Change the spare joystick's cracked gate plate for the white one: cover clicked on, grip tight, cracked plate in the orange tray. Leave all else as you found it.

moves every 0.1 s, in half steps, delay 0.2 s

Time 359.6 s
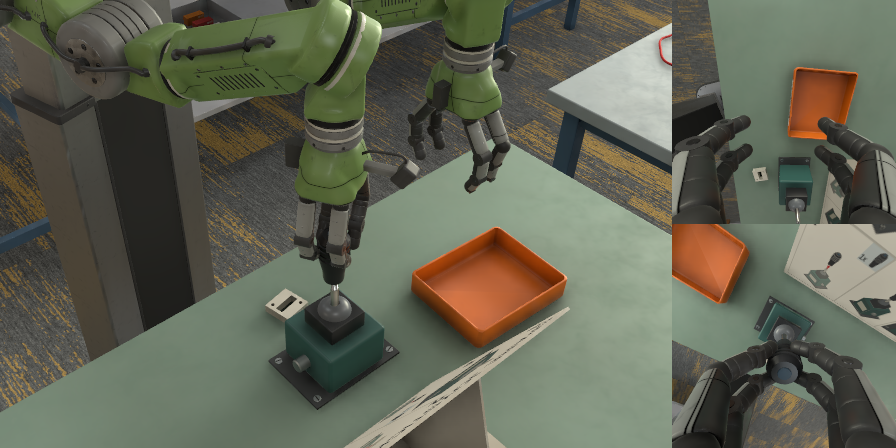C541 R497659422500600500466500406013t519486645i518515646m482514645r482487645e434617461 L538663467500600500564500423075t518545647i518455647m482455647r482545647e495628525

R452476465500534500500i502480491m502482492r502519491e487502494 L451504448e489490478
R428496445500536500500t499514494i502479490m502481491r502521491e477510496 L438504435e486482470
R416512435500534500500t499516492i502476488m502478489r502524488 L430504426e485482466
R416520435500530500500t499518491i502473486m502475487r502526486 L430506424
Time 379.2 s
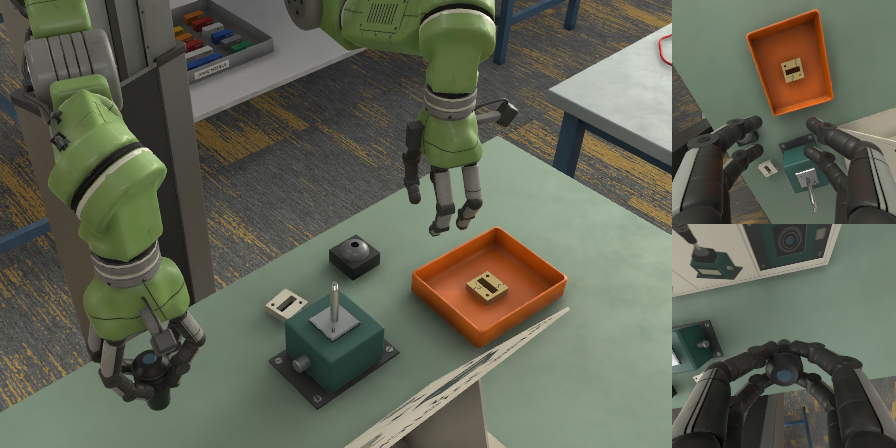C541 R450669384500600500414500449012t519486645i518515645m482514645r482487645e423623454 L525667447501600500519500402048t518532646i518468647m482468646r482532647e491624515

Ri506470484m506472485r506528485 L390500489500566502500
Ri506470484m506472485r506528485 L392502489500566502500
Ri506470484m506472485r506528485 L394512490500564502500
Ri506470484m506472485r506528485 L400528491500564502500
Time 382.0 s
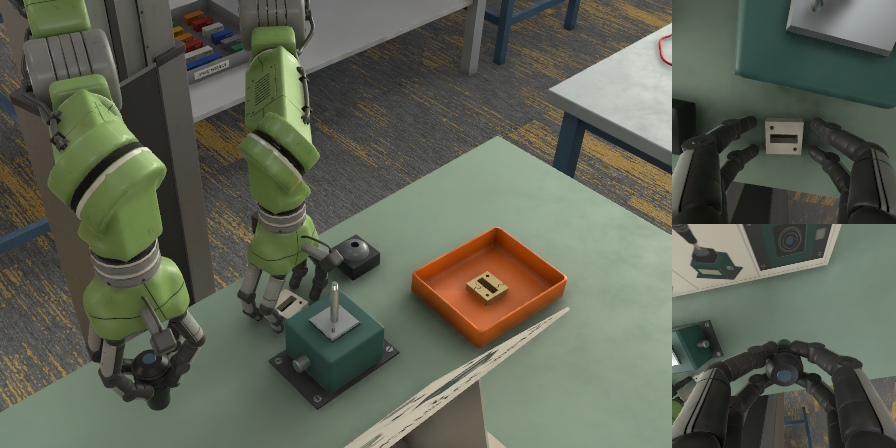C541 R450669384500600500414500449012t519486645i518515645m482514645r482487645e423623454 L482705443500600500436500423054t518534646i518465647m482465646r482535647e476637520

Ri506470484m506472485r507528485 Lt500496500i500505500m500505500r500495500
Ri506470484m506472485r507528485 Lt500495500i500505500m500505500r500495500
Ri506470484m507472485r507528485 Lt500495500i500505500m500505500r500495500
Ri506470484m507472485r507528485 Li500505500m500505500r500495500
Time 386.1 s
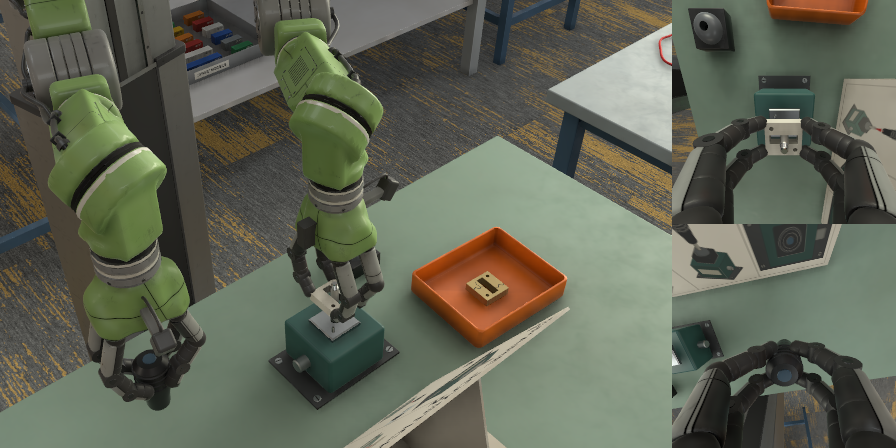C541 R450669384500600500414500449012t519486645i518515645m482514645r482487645e423623455 L498680422500600500562500422036t518525646i518473646m482474646r482526646e484626497

Ri507470483m507472485r507528485
Ri507470484m507472485r507528485
Ri507470484m507472485r507528485
Ri507470484m507472485r507528485
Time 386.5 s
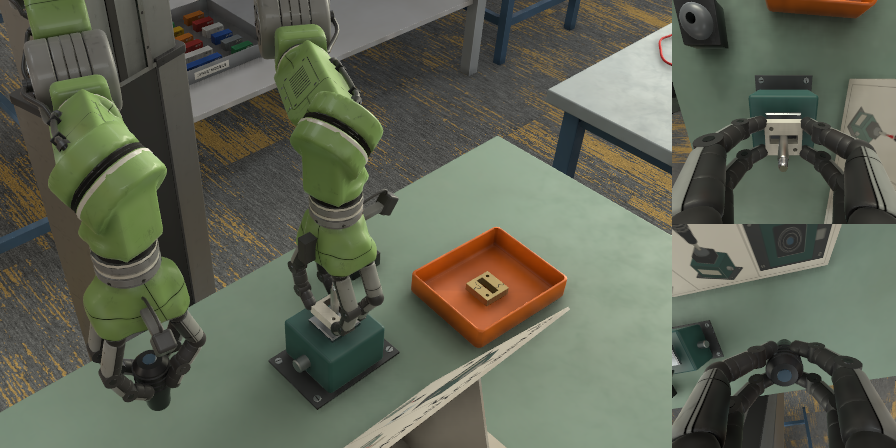C541 R450669384500600500414500449012t519486645i518515645m482514645r482487645e423623455 L498684421500600500562500422036t518525646i518473646m482474646r482526646e484627498

Ri507470483m507472485r507528485 L499498504500502500500
Ri507470483m507472485r507528485 L499500504
Ri507470484m507472485r507528485 L500502502
Ri507470484m507472485r507528485 L500504502
Ri507470484m507472485r507528485 L500504502
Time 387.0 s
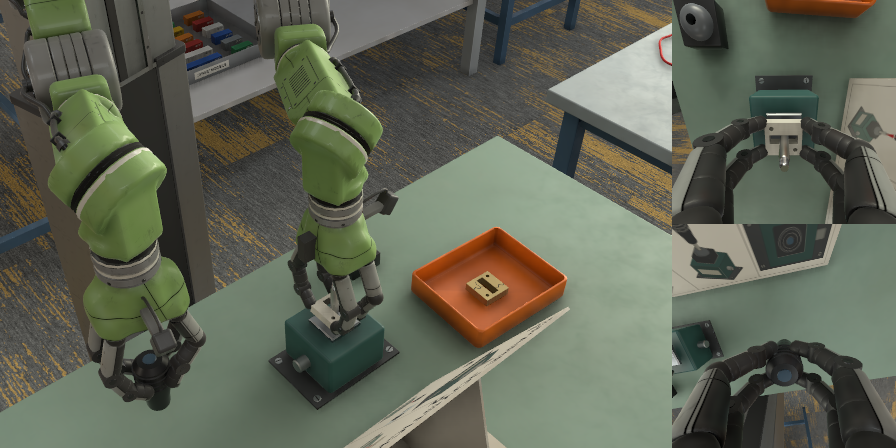C541 R450669384500600500414500449012t519486645i518515645m482514645r482487645e423623454 L498684422500600500561500421036t518525646i518473646m482474646r482526646e484627498

Ri507470483m507472485r507528485 L499506504
Ri507470483m507472485r507528485 L499506504
Ri507470484m507472485r507528485 L499508504
Ri507470484m507472485r507528485 L500508502
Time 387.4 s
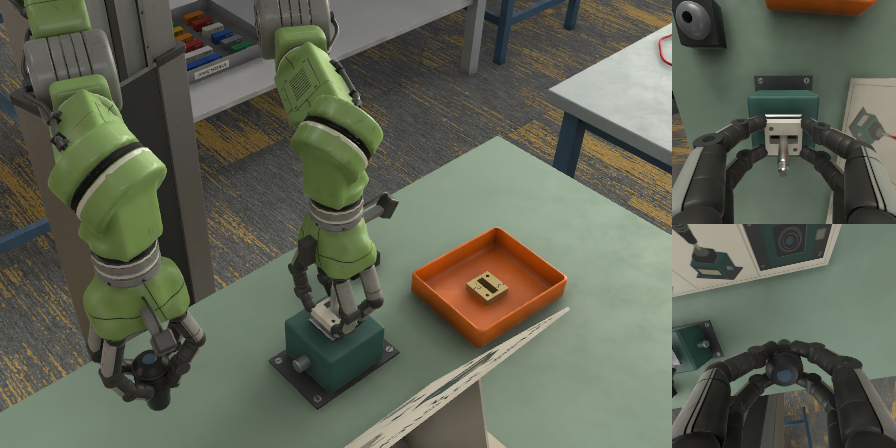C541 R450669384500600500414500449012t519486645i518515645m482514645r482487645e423623455 L498686421500600500562500421036t518525646i518473646m482474646r482526646e484628498

Ri507470484m507472485r507528485
Ri507470483m507472485r507528485
Ri507470483m507472485r507528485
Ri507470484m507472485r507528485
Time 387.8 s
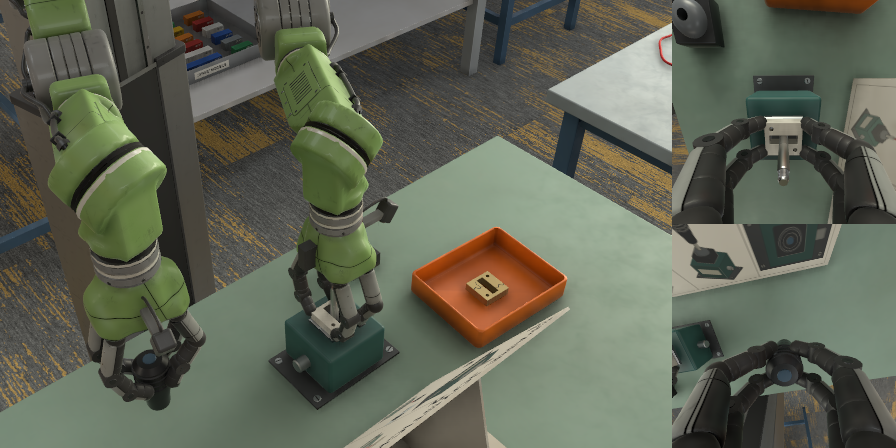C541 R450669384500600500414500449012t519486645i518515645m482514645r482487645e423623455 L498687421500600500561500421036t518525646i518473646m482474646r482526646e484628498

Ri507470484m507472485r507528485 Lt500483494i500524492m500525491r500476492
Ri507470484m507472485r507528485 Lt500494498i500509498m500509498r500492498
Ri507470483m507472485r507528485 Lt500501500i500499500m500499500r500501500
Ri507470483m507472485r507528485 Lt500501500i500499500m500499500r500501500
Ri507470484m507472485r507528486 Lt500502500i500499500m500499500r500501500
Ri507470484m507472485r507528485 Lt500502500i500498500m500498500r500502500
Ri507470484m507472485r507528485 Lt500506500i500495500m500495500r500505500
Ri507470484m507472485r507528485 Lt500508500i500492500m500492500r500508500
Ri507470484m507472485r507528485 Li500495500r500506500
Ri507470484m507472485r507528485 Lm500496500
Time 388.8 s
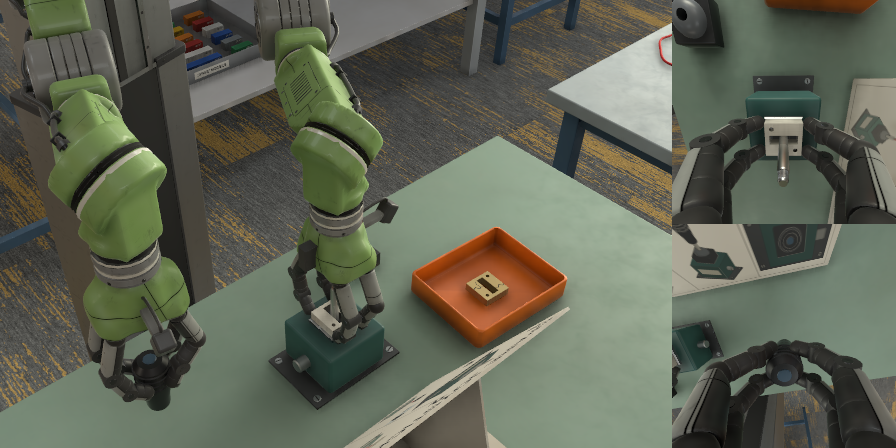C541 R450669384500600500414500449012t519486645i518515645m482514645r482487645e423623454 L498688421500600500561500421044t518529646i518469646m482470646r482530646e484628498

Ri507470484m507472485r507527485 L498494502
Ri507470484m507472485r507527485 L498472502
Ri507470484m507472485r507527486 L499444504
Ri507470484m507472485r507528486 L500414508
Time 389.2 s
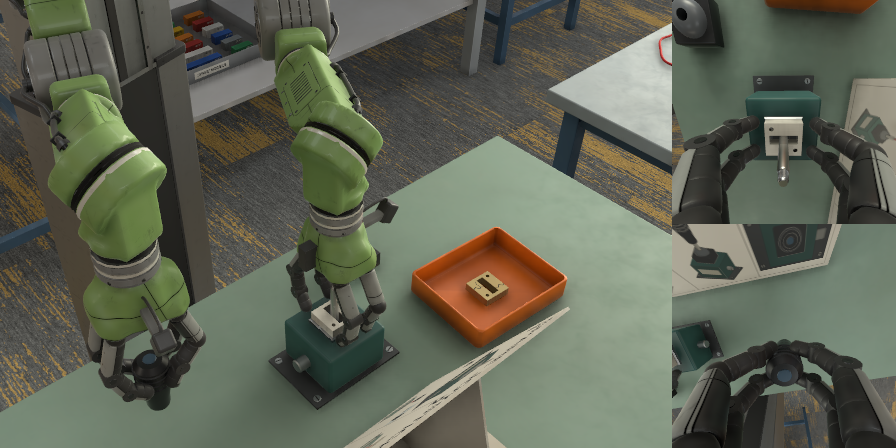C541 R450669384500600500414500449012t519486645i518515645m482514645r482487645e423623455 L498687421500600500562500421055t518536646i518465646m482464646r482535646e484628498

Ri507470484m507472485r507528485 L502402518
Ri507470484m507472485r507528485 L508422549
Ri507470484m507472485r507527485 L513458585502498500500
Ri507470484m507472485r507527485 L518490611
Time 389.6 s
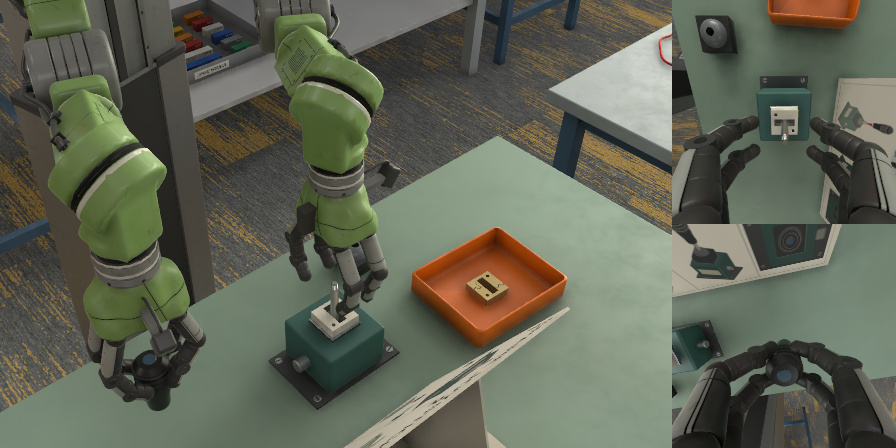C541 R450669384500600500414500449012t519486645i518515645m482514645r482487645e423623454 L498670423500600499561499421055t518536646i518465646m482464646r482536646e484624500

Ri507470484m507472485r507527485 L519504617
Ri507470484m507472485r507527486 L519516619504498501500
Ri507470484m507472485r507527486 L518524613
Ri507470484m507472485r508527485 L516546601504498499500
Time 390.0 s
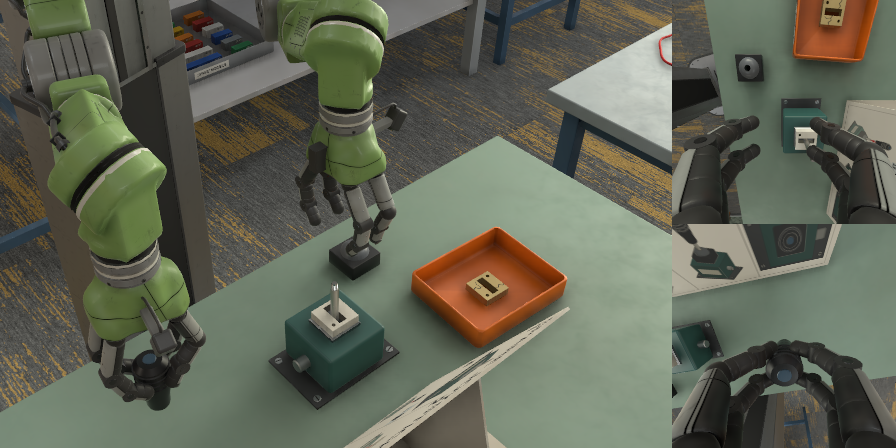C541 R450669384500600500414500449012t519486645i518515645m482514645r482487645e423623454 L502667445500600498562498422055t518536646i518465646m482464646r482536646e483630519

Ri507470484m507472485r508527485 L513568585502498500500
Ri507470484m507472485r508527485 L509588555
Ri507470484m507472485r508527486 L503594528
Ri507470484m507472485r508527486 L502580510
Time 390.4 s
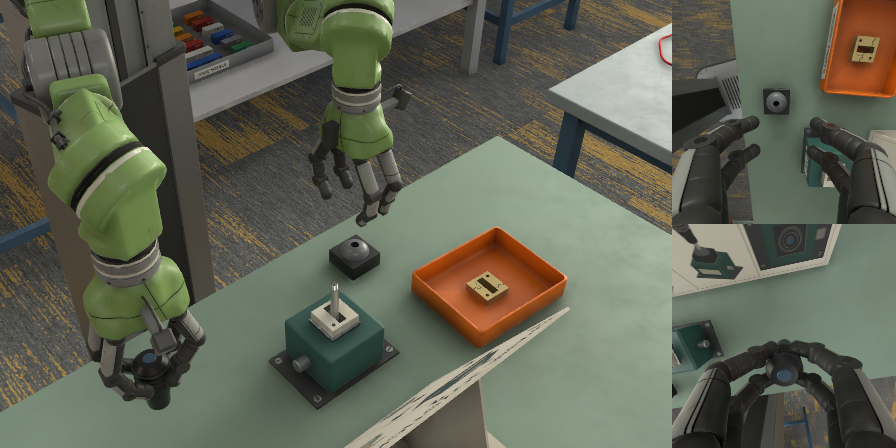C541 R450669384500600500414500449012t519486645i518515645m482514645r482487645e423623454 L505678464500600499563499423055t518536646i518465646m482464646r482536646e480639535

Ri507470484m507472485r508527485 L499558506
Ri507470484m507472485r508527485 L499530504
Ri507470484m507472485r508527485 Le499474504
Ri507470484m507472485r508527486
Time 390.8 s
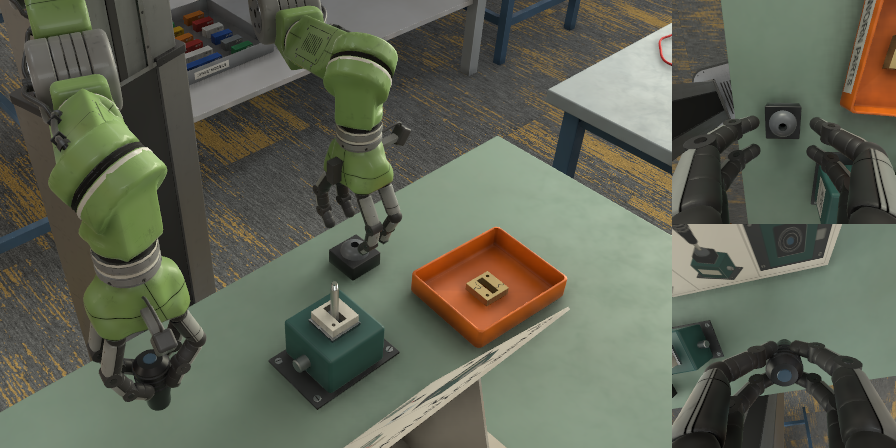C541 R450669384500600500414500449012t519486645i518515645m482514645r482487645e423623454 L506692466500600500563500423055t518536646i518465646m482464646r482536646e480643537

Ri507470484m507472485r508527486 Le500470500
Ri507470484m507472485r508527485
Ri507470484m507472485r508527485
Ri507470484m507472485r508527485 L500502502t500503500i500496500m500497500r500503500
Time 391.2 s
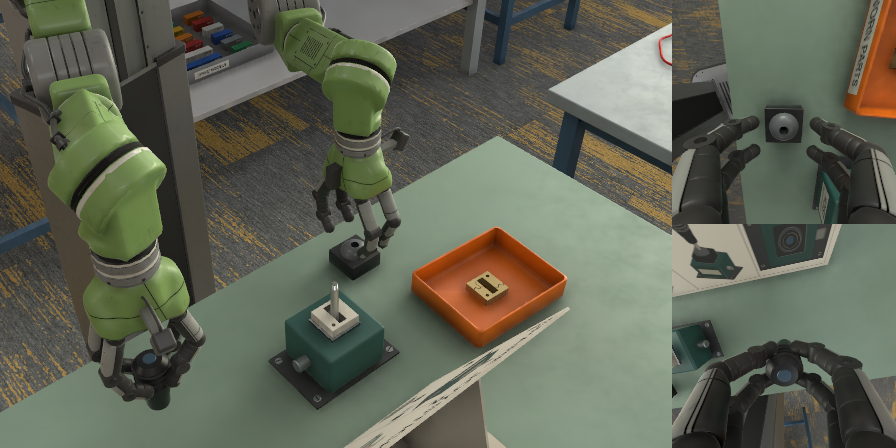C541 R450669384500600500414500449012t519486645i518515645m482514645r482487645e423623454 L506693466500600500563500423055t518536646i518465646m482464646r482536646e479643537

Ri507470484m507472485r508527486 L500516502t500508500i500491500m500492500r500508500
Ri507470484m507472485r508527486 L498532502
Ri507470484m507472485r508527485 L498538502500500500500
Ri507470484m507472485r508527485 L498536502i500498500
Ri507470484m507472485r508527485 L498530502
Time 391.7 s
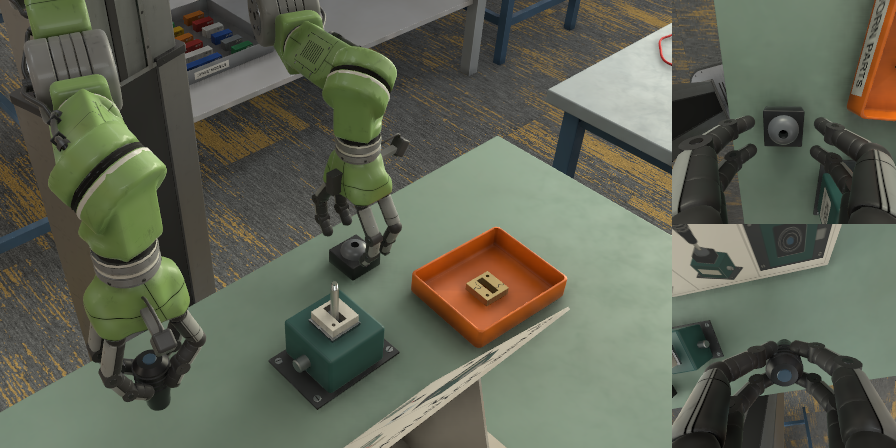C541 R450669384500600500414500449012t519486645i518515645m482514645r482487645e423623454 L506698466500600500563500423070t518543646i518457646m482458646r482542646e479645538

Ri507470484m507472485r508527486 L498522502
Ri507470484m507472485r508527486 L498512502
Ri507470484m507472485r508527485
Ri507470484m507472485r508527485
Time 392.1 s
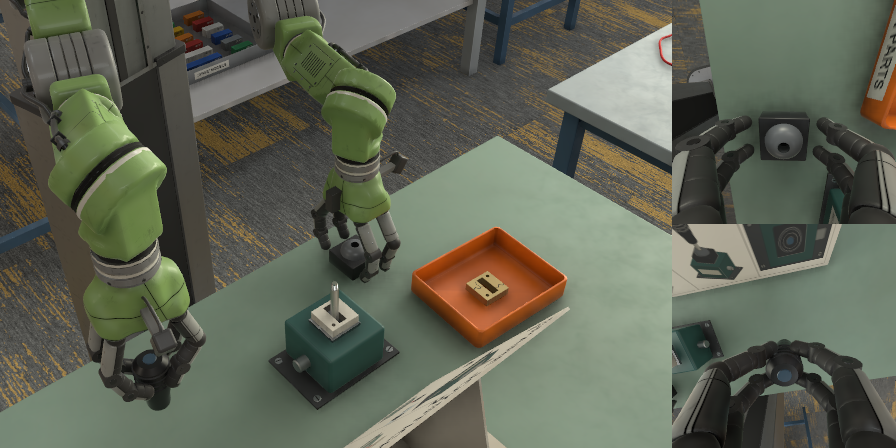C541 R450669384500600500414500449012t519486645i518515645m482514645r482487645e423623454 L505703466500600500564500423072t518544646i518456646m482457646r482543646e479646538

Ri507470484m507472485r508527486
Ri507470484m508472485r508527486 Lt500497500i500503500m500503500r500497500
Ri507470484m508472485r508527485 Lt500495500i500505500m500505500r500495500
Ri507470484m508472485r508527485 Lt500495500i500505500m500505500r500495500
Ri507470484m508472485r508527486 Lt500495500i500505500m500505500r500495500
Ri507470484m508472485r508527486 Lt500495500i500505500m500505500r500495500
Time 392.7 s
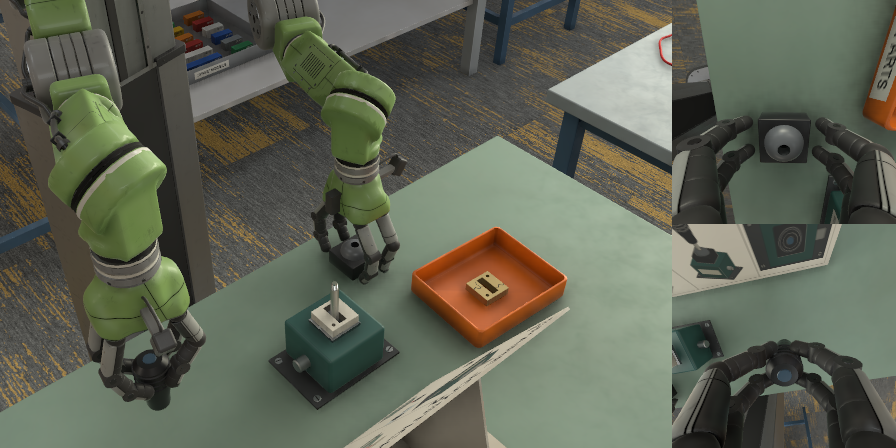C541 R450669384500600500414500449012t519486645i518515645m482514645r482487645e423623454 L505704466500600500563500423065t518540646i518459646m482459646r482540646e479646538

Ri507470484m508472485r508527485 Lt500495500i500505500m500505500r500495500
Ri507470484m508472485r508527485 Lt500495500i500505500m500505500r500495500
Ri507470484m508472485r508527486 Lt500496500i500505500m500505500r500495500
Ri507470484m508472485r508527486 Lt500495500i500505500m500505500r500495500
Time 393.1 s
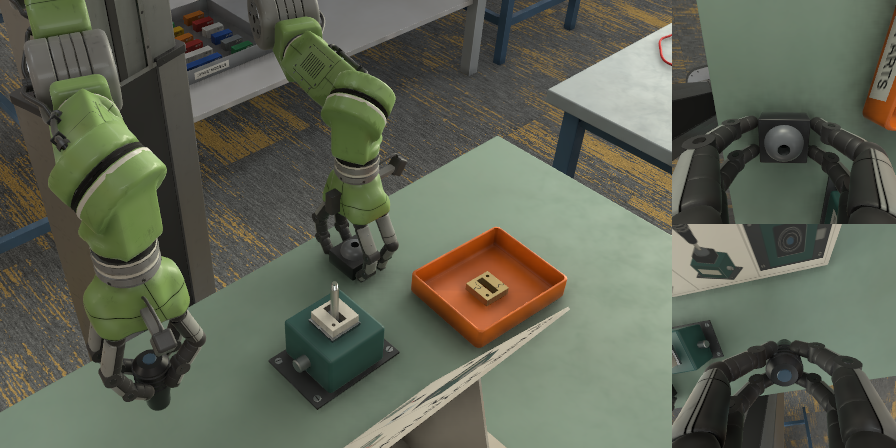C541 R450669384500600500414500449012t519486645i518515645m482514645r482487645e423623454 L505704466500600500563500423055t518535646i518464646m482464646r482536646e479646538

Ri508470484m508472485r508527485 Lt500493499i500511498m500511498r500490498
Ri508470484m508472485r508527485 Lt500479494i500531490m500531490r500469490
Ri508470484m508472485r508527486 Lt500466486i500548478m500548478r500453478
Ri508470484m508472485r508527486 L500496502t500463484i500550474m500550474r500450474
Ri508470484m508472485r508527485 L500480502
Ri508470484m508472485r508527485 L500460502
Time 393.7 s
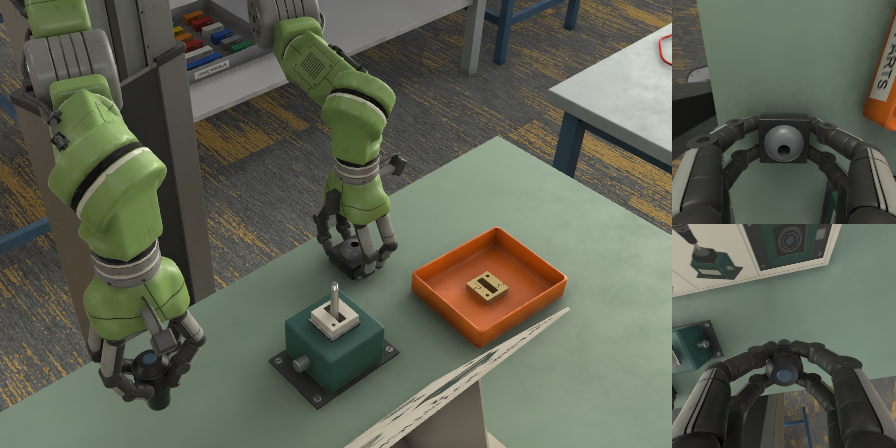C541 R450669384500600500414500449012t519486645i518515645m482514645r482487645e423623454 L505704466500600500563500423048t518531646i518468646m482468646r482532646e479646538

Ri508470484m508472485r508527486 L498430500r500451475
Ri508470484m508472485r508527486 L498408498
Ri508470484m508472485r508527485 L498396488
Ri508470484m508472485r508527485 L495396473
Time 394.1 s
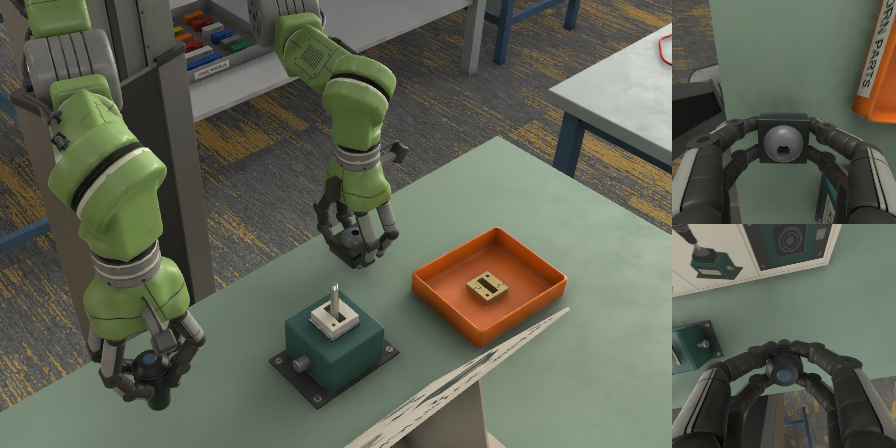C541 R450669384500600500414500449012t519486645i518515645m482514645r482487645e423623454 L505696466500600500564500423047t519531646i518468646m482468646r482531646e479644538

Ri508470484m508472485r508527485 L490406449
Ri508470484m508472485r508527486 L488420429
Ri508470484m508472485r508527486 L485442413
Ri508470484m508472485r508527485 L483462403
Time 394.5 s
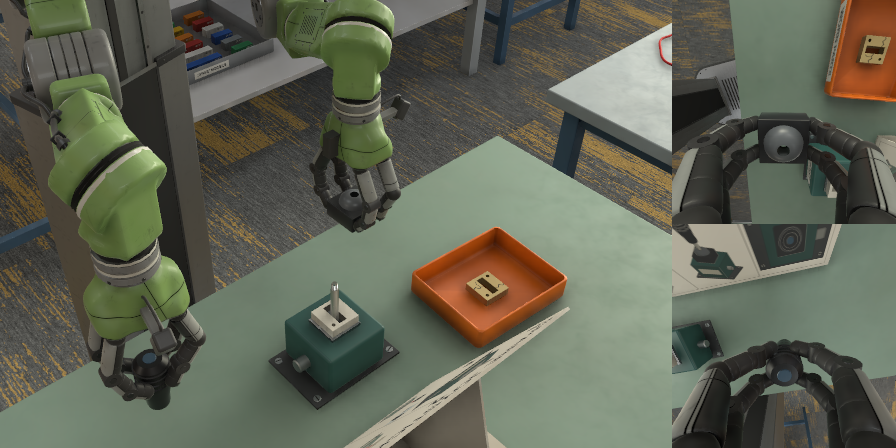C541 R450668384500600500414500449012t519486645i518515645m482514645r482487645e423623454 L504674458500600500564500423047t519531646i518468646m482468646r482531646e482634526

Ri508470484m508472485r508527485 L482482398
Ri508470484m508472485r508527485 L482492398
Ri508470484m508472485r508527486 L482498410
Ri508470484m508472485r508527486 L486498427
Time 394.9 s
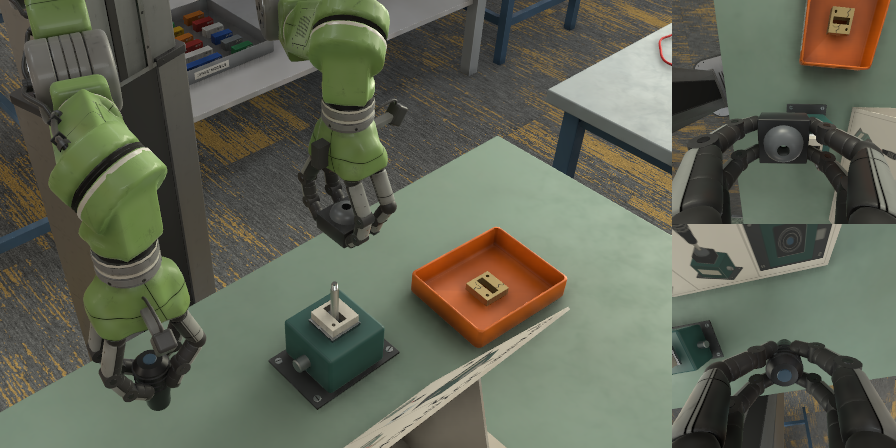C541 R450669384500600500414500449012t519486645i518515645m482514645r482487645e423623454 L501668437500600501563501423047t519531646i518468646m482468646r482531646e484627506

Ri508470484m508472485r508527485 L490500449
Ri508470484m508472485r508527485 L493500467
Ri508470484m508472485r508527485 L497500486
Ri508470484m508472485r508527486 L500498498
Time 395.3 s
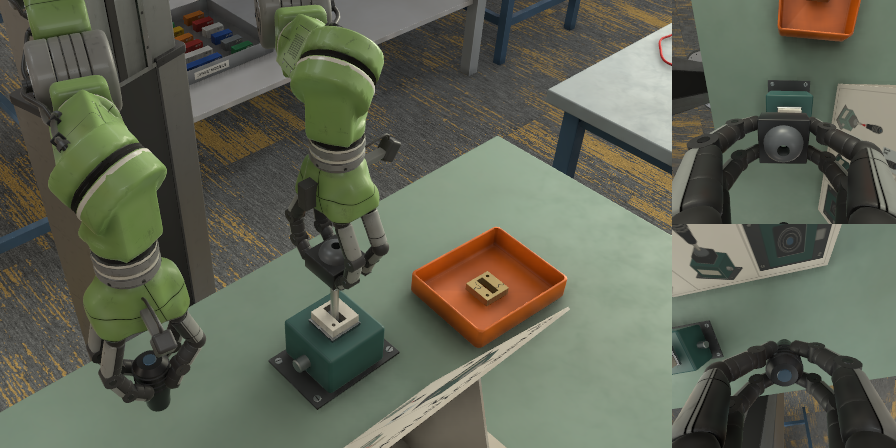C541 R450669384500600500414500449012t519486645i518515645m482514645r482487645e423623455 L498667423500600501563501423047t519531646i518468646m482468646r482531646e484623497

Ri508470484m508472485r508527486
Ri508470484m508472485r508527485
Ri508470484m508472485r508527485 L498502502
Ri508470484m508472485r508527486 L498514502
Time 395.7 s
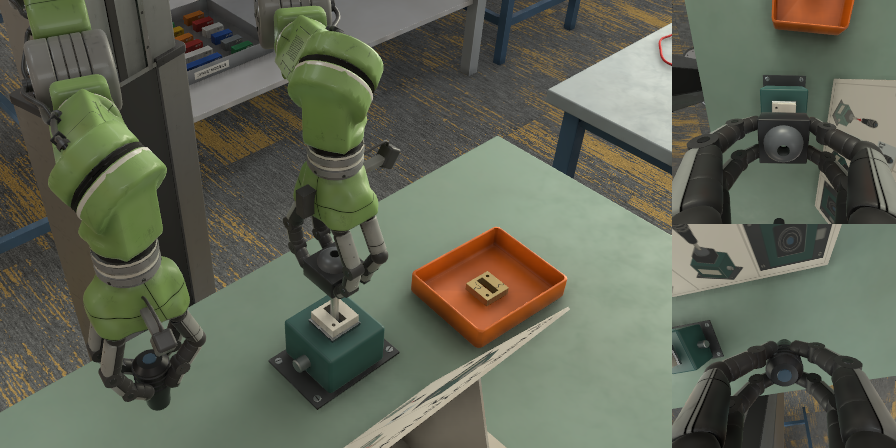C541 R450669384500600500414500449012t519486645i518515645m482514645r482487645e423623455 L498667421500600500563500423047t519531646i518468646m482468646r482531646e484622495

Ri508470484m508472485r508527486 L498528502
Ri508470484m508472485r508527485 L501538504
Ri508470484m508472485r508527485 L501542504
Ri508470484m508472485r508527486 L501544504
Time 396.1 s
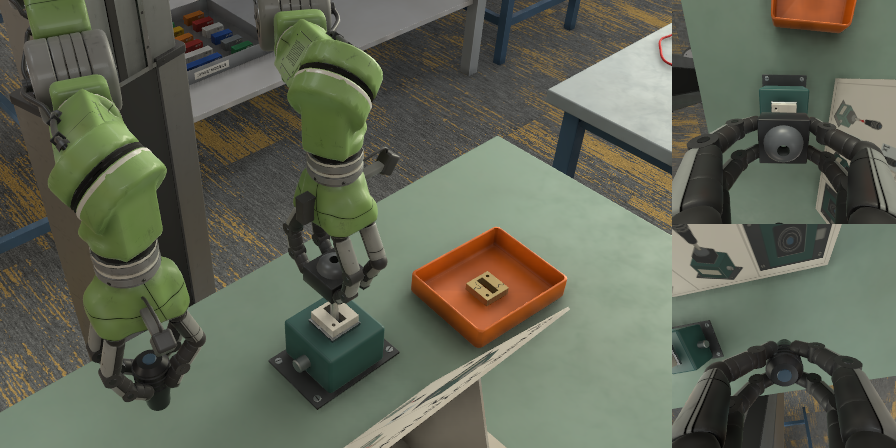C541 R450669384500600500414500449012t519486645i518515645m482514645r482487645e423623455 L498672421500600500563500423047t519531646i518468646m482468646r482531646e484624496

Ri508470484m508472485r508527486 L499544504
Ri508470484m508472485r508527485 L498540502
Ri508470484m508472485r508527485 L498534502
Ri508470484m508472485r508527485 L498528502
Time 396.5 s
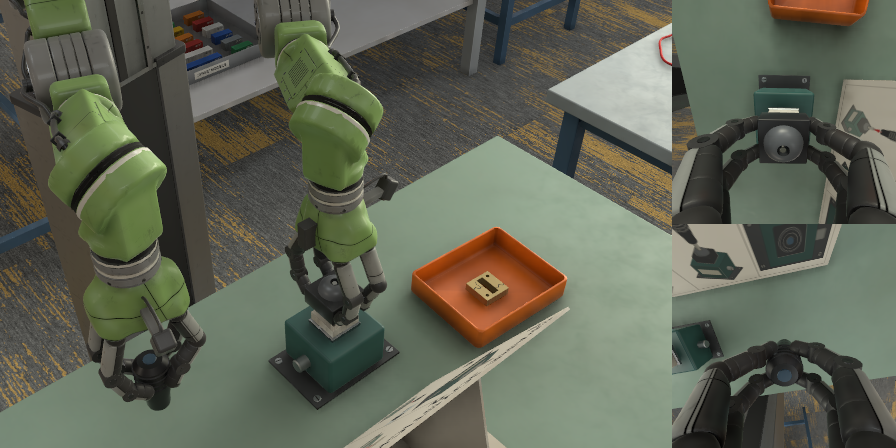C541 R450669384500600500414500449012t519486645i518515645m482514645r482487645e423623455 L498680421500600500563500423047t519531646i518468646m482468646r482531646e484627497

Ri508470484m508472485r508527486 L499528504
Ri508470484m508472485r508527486 L501522504
Ri508470484m508472485r508527485 L501518504
Ri508470484m508472485r508527485 L501520504
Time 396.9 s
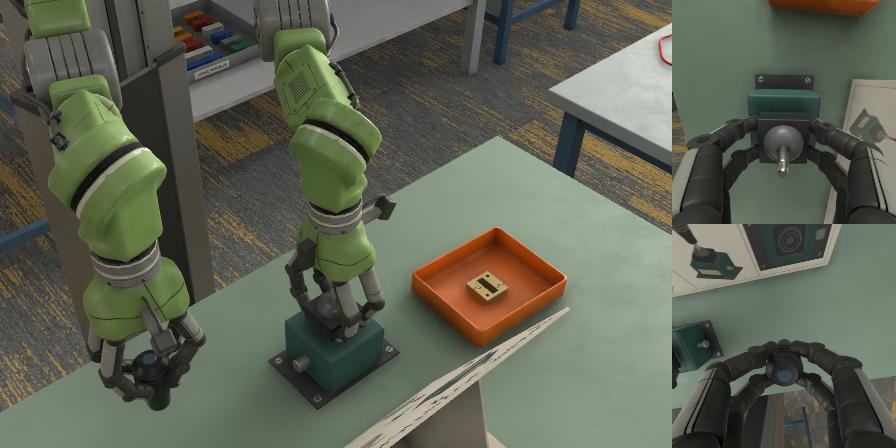C541 R450669384500600500414500449012t519486645i518515645m482514645r482487645e423623455 L498687421500600500563500423047t519531646i518468646m482468646r482531646e484628497

Ri508470484m508472485r508527485 L501524504
Ri508470484m508472485r508527486 L501524504
Ri508470484m508472485r508527486
Ri508470484m508472485r508527485 L501514504
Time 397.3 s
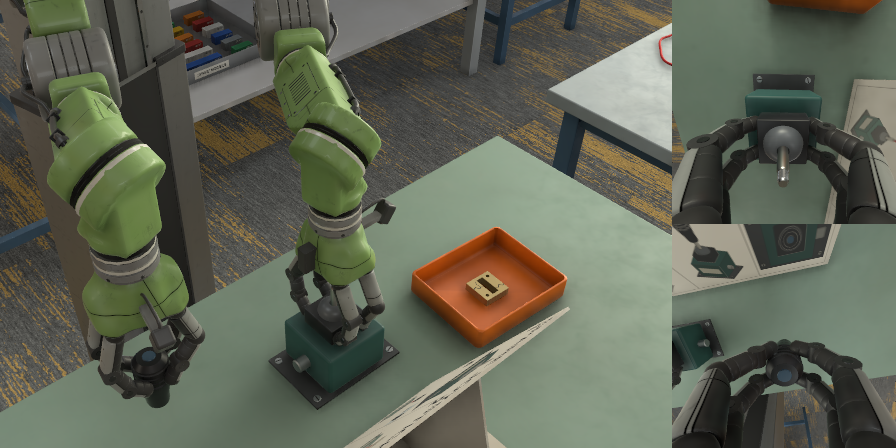C541 R450668385500600500414500449012t519486645i518515645m482514645r482487645e423623454 L498688421500600499564499423047t519530645i518468646m482468646r482531645e484628497

Ri508470484m508472485r508527485 L499504504
Ri508470484m508472485r508527485 L499500504
Ri508470484m508472485r508527486 L499496504
Ri508470484m508472485r508527486
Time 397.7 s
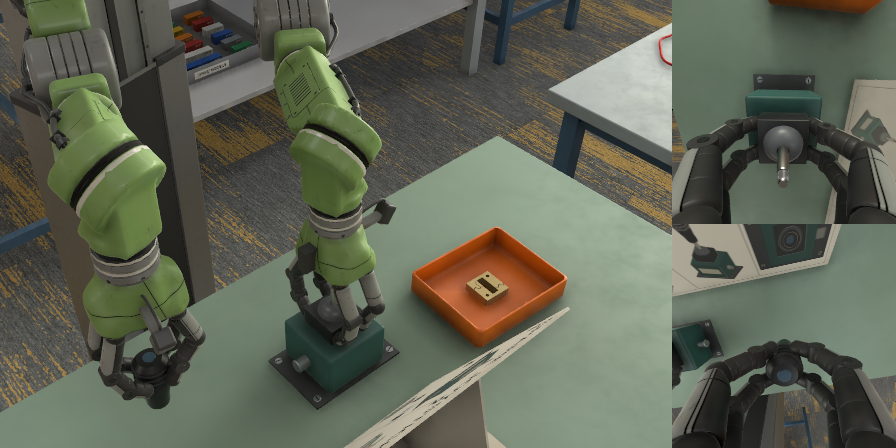C541 R450669384500600500414500449012t519486645i518515645m482514645r482487645e423623454 L498688421500600500563500423047t519530645i518468646m482468646r482531645e484628497

Ri508470484m508472485r508527485
Ri508470484m508472485r508527485 L501494504
Ri508470484m508472485r508527485
Ri508470484m508472485r508527486
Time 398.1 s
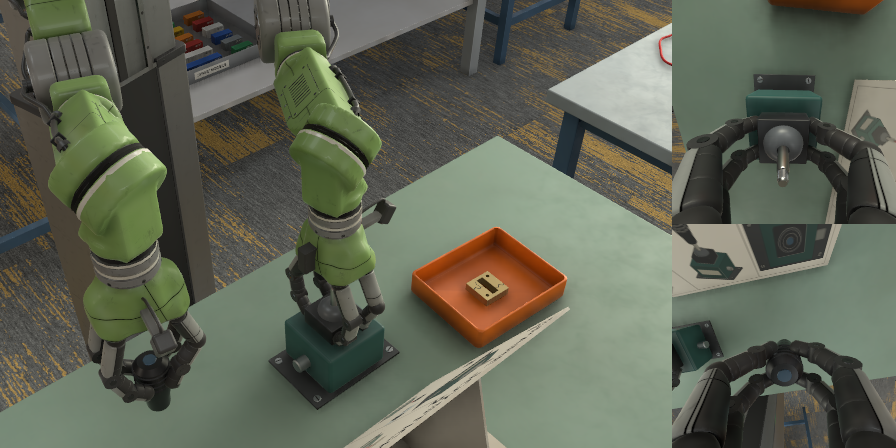C541 R450669384500600500414500449012t519486645i518515645m482514645r482487645e423623454 L498688421500600500563500423047t519530646i518468646m482468646r482531646e484629497

Ri508470484m508472485r508527486
Ri508470484m508472485r508527486 Lt500473490i500540484m500540484r500461484
Ri508470484m508472485r508527485 Lt500490498i500515497m500515497r500486497
Ri508470484m508472485r508527485 Lt500501500i500500501m500500501r500500501
Ri508470484m508472485r508527486 L500496502t500501500i500499500m500499500r500501500
Ri508470484m508472485r508527486 Lt500501500i500499500m500499500r500501500
